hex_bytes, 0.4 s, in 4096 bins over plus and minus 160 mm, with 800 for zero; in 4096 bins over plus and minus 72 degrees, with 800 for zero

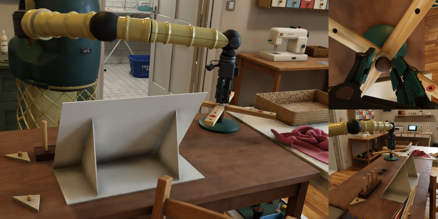R 274 437 1443, 0 100 0, 6 0 100, 45. Camera 567, 3 33 94, 100 -8 0

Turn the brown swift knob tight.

8017F78018008007F8FB0
